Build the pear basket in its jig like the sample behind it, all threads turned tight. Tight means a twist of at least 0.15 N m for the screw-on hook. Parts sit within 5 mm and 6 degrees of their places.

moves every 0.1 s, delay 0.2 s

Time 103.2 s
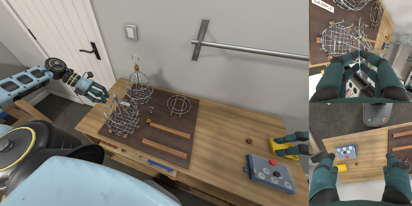C550 R601577270500600500413500549112t519434631i519566631m481566631r481434631e621541198 L434609346574566492566425494000t519503630i519493631m481494631r481505630e384556278 E530550

L488543499500500495500r500490495
L494536499
L498530499500500499500e507497522
L500528499e508495523
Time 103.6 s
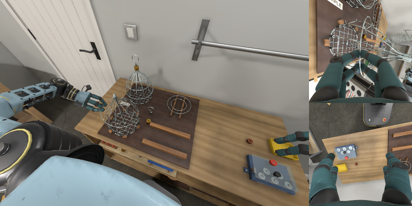C550 R601577270500600500413500549112t519434631i519566631m481566631r481434631e621541198 L427626347582557491557418495000t519504630i519493631m481495630r481506631e386558285 E530550

L501525499e509492524
L501521499t500493497m500510495
L500514499t500500499i500504497m500506497r500493496
Lt500508501i500496500m500497500r500501499
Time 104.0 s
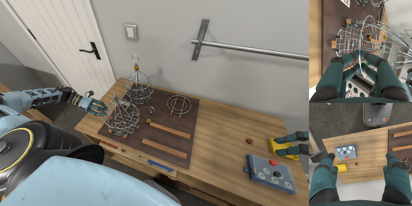C550 R600577270500600500413500549112t519434631i519566631m481566631r481434631e621541198 L427635347582557491556418495000t519501629i519498629m481495630r481506631e389556293 E530550

Lt500513502i500490501m500491501r500507500
Li500489502m500491501r500507501
Lr500506501
L501499499
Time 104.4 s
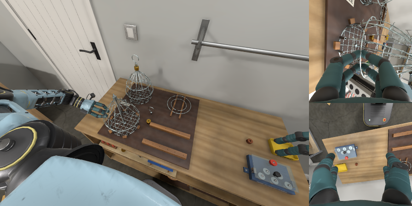C550 R600577270500600500413500549112t519434631i519566631m481566631r481434631e621541198 L427638347582557492557418495002t519510631i519491630m481491630r481510630e389556294 E530550

Lr500502500
hold
L499500499
L498500499
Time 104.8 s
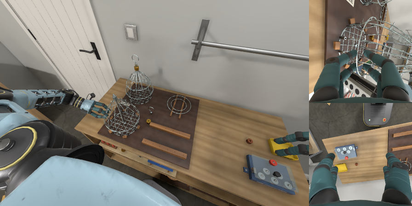C550 R600577270500600500413500549112t519434631i519566631m481566631r481434631e621541198 L427638347582557492557418495012t519514631i519486631m481486631r481514631e389556294 E530550

L497501499
L496502499
L494502499
L492502499e503497508
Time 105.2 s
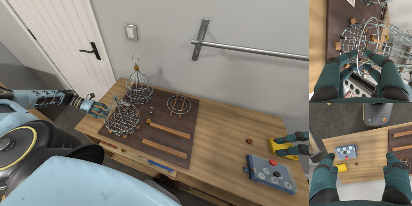C550 R600577270500600500413500549112t519434631i519566631m481566631r481434631e621541198 L426639347582557492557418495012t519514631i519486631m481486631r481515631e390556295 E530550

L492501500
L493500499
hold
L497499499
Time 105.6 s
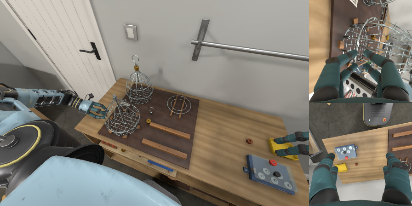C550 R600578270500600500413500549112t519434631i519566631m481566631r481434631e621541198 L424640347582557492557418495012t519514631i519486631m481486631r481515631e391556297 E530550

hold
hold
hold
hold
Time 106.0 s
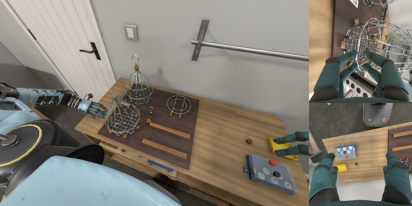C550 R600578270500600500413500549112t519434631i519566631m481566631r481434631e621541198 L423640347582557492557418495012t519514631i519486631m481486631r481515631e391556297 E530550

hold
L501499498
L502499498
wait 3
L492495500501501500500
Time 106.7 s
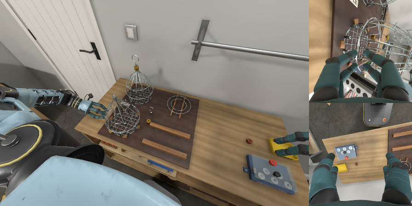C550 R600578270500600500413500549112t519434631i519566631m481566631r481434631e621541198 L423640347582557492557418495012t519514631i519486631m481486631r481515631e391556297 E530550

L486488500501502501500
Re500501500 L489468502502504506500e489491480
L498447503503506511500
L510428504504508517500
L519418504505509521500
